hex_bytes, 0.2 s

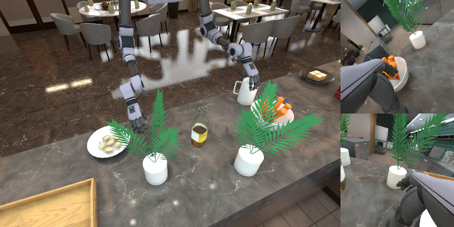R -162 733 731, 38 92 -5, 7 -9 -99, 96, tips 15 -12 123, 26 105 124, 5 106 125, -16 106 122, -40 102 103. L 484 649 1007, 0 100 0, -40 0 91, 96, tips 15 12 123, 26 -105 124, 5 -106 125, -16 -106 122, -40 -102 103. Base. Camera 883, -2 66 75, 100 2 0

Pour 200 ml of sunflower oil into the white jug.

800800800800800800000800800800800800800800800800800800800800800800800800800800800800000800800800800800800800800800800800800800800800740AAF80F
